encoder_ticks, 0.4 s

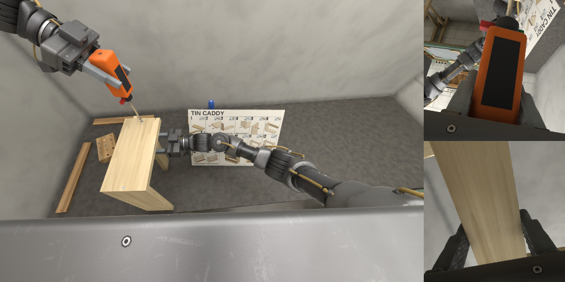R joints 38 3 -70 75 -21 17 33, 447 231 226, 0 100 0, -100 0 0, 60. L joints 111 58 -90 110 -57 48 67, 459 211 526, -13 -75 -65, 99 -17 0, 42. Torso joints 863. Base. Camera 117 -3 764, 53 -2 -85, -3 -100 0
2483,2078,1255,2896,1809,2241,2424,60,3313,2706,1024,3295,1404,2593,2813,42,863,0,0,2048

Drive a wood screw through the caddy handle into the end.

2487,2077,1254,2892,1805,2247,2425,50,3305,2705,1019,3298,1406,2587,2802,32,862,0,0,2048
